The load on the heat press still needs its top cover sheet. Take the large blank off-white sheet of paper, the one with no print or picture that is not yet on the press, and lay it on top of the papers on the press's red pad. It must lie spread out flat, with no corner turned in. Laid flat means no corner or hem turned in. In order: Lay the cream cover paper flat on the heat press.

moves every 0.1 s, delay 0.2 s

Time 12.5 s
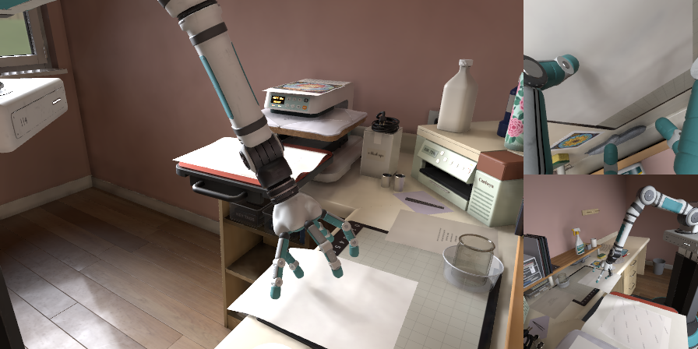C522 R526611405548581467567442454110t500437647i613464629m537551647r463551647l387464629e448470423

R468496520496497493500t500510500m494491500r506491500
R463499523495498491500t500511500m493491500r507491500
R459505525494499491500t500511500m493490500r507490500
R461513523494500491500t500511500m493490500r507490500
R467520519495500492500t500511500m493490500r507490500
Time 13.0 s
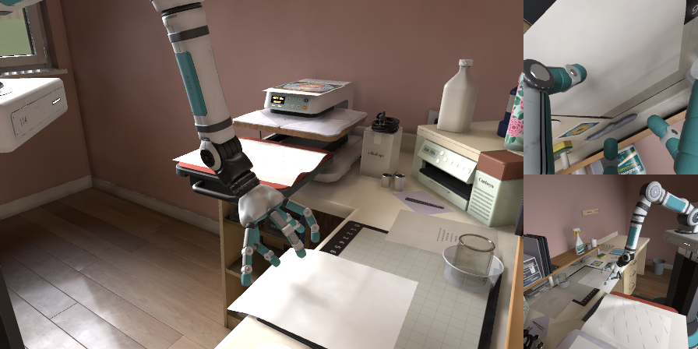C522 R510610415559572463561430462085t500449647i613464629m530541647r470541647l387464629e445466431

R474525514496500493500t500511500m493490500r507490500
R481527509496500494500t500505500m499499500r501499500
R487525506497500496500t500508498i498500502m496495498r504495498l502500502
R490522505498500497500t500502500i500499500m499498500r501498500l500499500
R492517503499500498500t500502500m499498500r501498500
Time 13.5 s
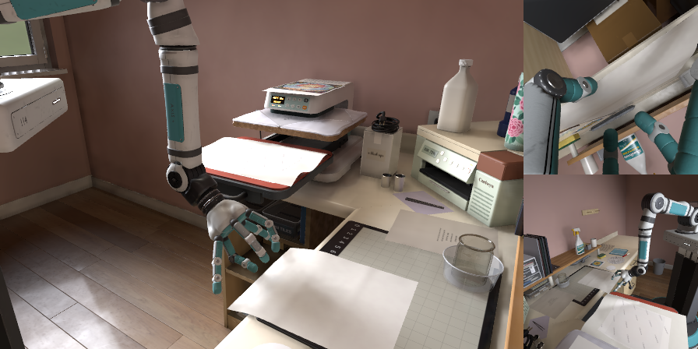C522 R496621424568560457551420468057t500464647i613464629m522530647r478530647l387464629e447480447

R494512501499500498500t500508497i499501501m496494498r504494498l501501501
R497506500t500501500i500501500m499500500r501500500l500501500
Rt500501500m499499500r501499500
Rt500505499i497501502m497496499r503496499l503501502
Rt500499500i501499499m500500501r500500501l499499499
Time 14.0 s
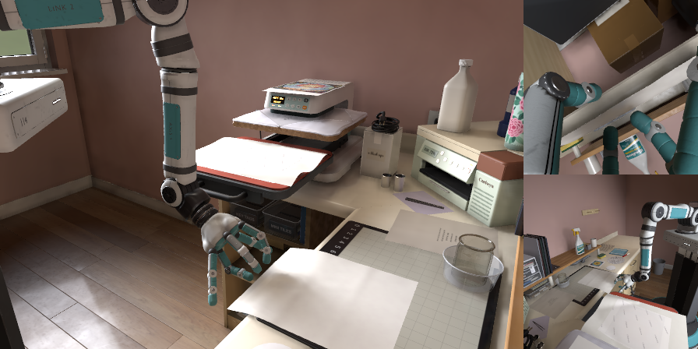C522 R494628426570557456548418470046t500470645i612464630m519526646r481526646l388464630e447491452

R500499499t500503499i497501502m498497499r502497499l503501502
R504499497t500499502i502499498m500500501r500500501l498499498
R509499494501500500500t500504502m498497501r502497501
R513498491t500506501m496495501r504495501
R514496490t500509500m494492500r506492500
